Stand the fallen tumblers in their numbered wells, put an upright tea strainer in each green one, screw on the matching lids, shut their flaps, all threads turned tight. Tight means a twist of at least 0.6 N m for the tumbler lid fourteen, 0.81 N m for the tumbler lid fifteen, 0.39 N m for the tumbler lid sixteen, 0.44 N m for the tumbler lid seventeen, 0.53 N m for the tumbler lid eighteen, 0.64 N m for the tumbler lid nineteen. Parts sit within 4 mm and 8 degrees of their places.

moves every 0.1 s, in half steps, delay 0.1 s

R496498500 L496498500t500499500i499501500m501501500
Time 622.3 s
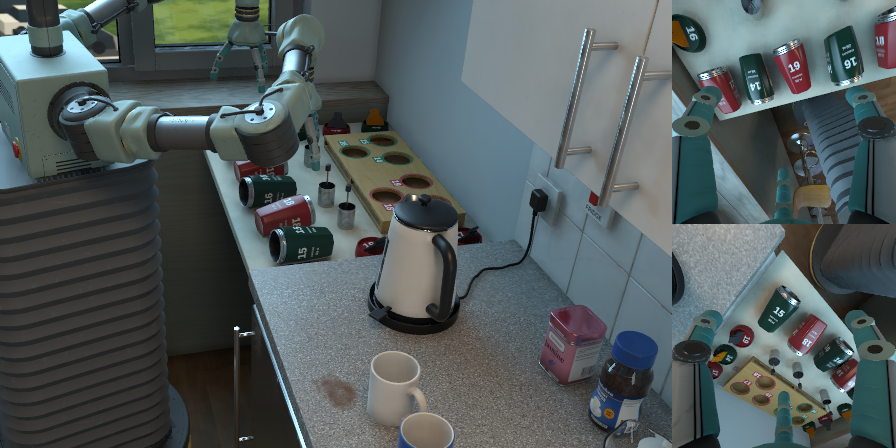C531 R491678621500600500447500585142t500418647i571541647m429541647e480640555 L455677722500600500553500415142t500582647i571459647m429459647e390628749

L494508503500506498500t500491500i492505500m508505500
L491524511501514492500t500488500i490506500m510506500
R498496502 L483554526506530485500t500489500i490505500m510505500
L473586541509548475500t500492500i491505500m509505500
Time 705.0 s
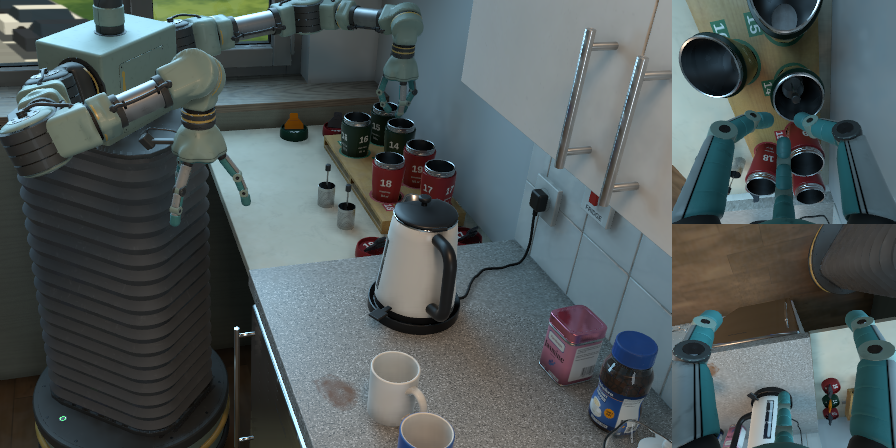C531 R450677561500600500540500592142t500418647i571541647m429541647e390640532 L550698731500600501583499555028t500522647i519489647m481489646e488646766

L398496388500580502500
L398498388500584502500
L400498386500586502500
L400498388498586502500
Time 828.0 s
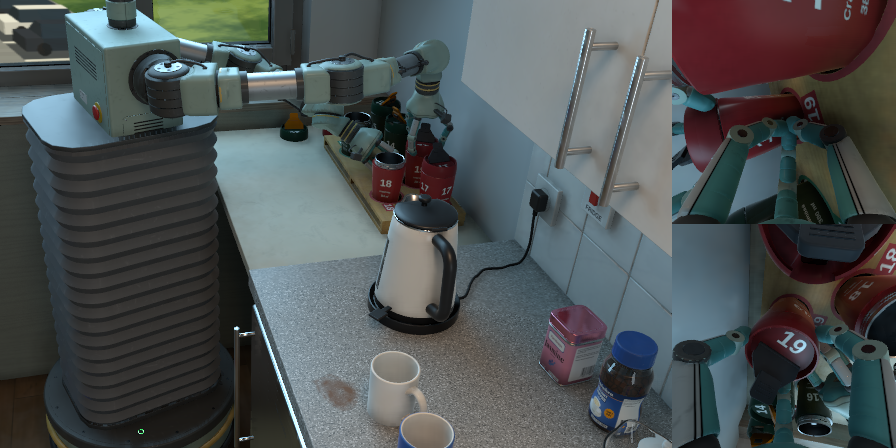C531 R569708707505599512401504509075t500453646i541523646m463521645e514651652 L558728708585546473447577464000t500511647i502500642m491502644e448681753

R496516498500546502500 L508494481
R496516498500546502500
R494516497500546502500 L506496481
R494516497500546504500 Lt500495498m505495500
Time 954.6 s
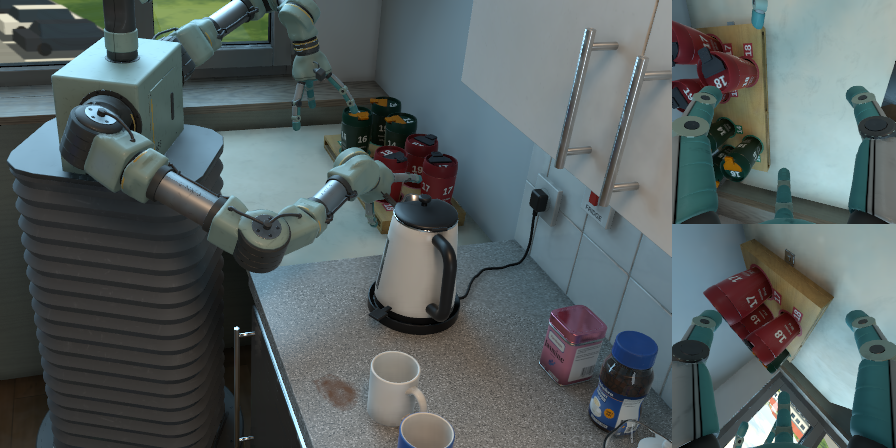C531 R542712646532556577409541508142t500418646i571541646m429541646e479689546 L503684686525597494434513426142t500582646i571459646m429459646e463631755

hold
R494494499
L496496500
hold
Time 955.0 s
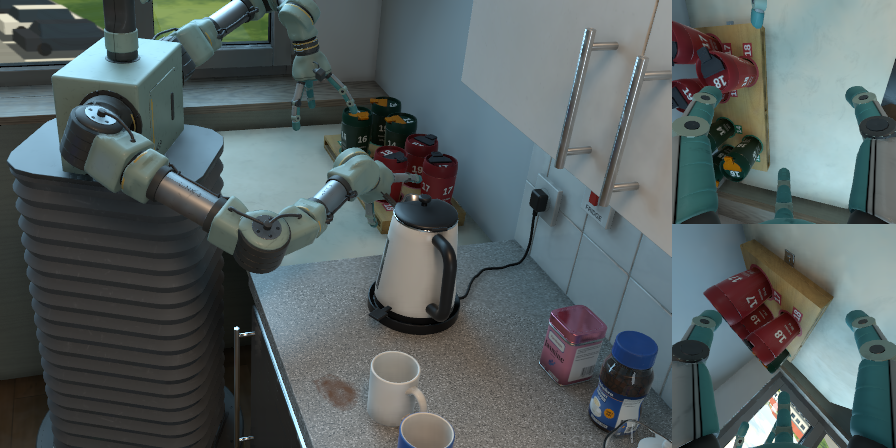C531 R541711646532556577409541508142t500418646i571541646m429541646e479689546 L503684687525597494434513426142t500582646i571459646m429459646e463631755

hold
hold
hold
hold
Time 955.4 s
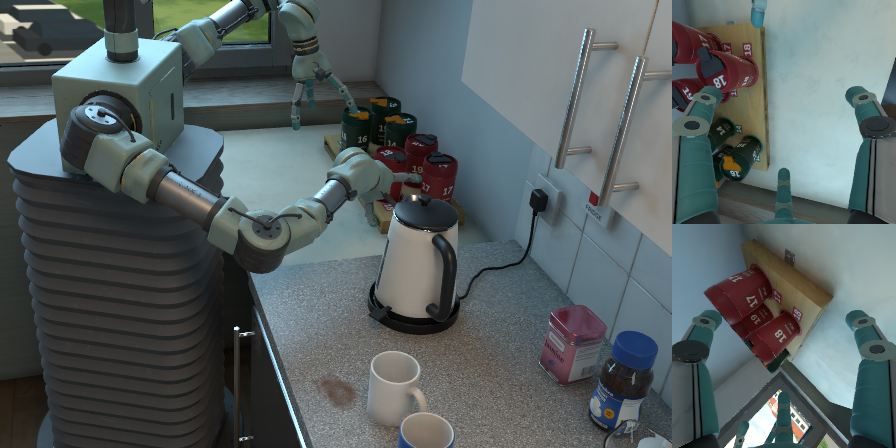C531 R541711646532556577409541508142t500418646i571541646m429541646e479689546 L503683687525597494434513426142t500582646i571459646m429459646e463631755

hold
hold
hold
hold
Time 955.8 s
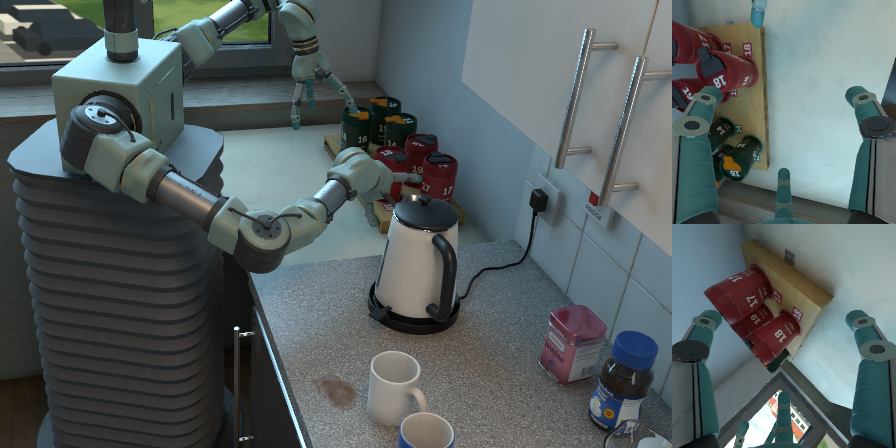C531 R541711646532556577409541508142t500418646i571541646m429541646e479689546 L503683687525597494434513426142t500582646i571459646m429459646e463631755

done
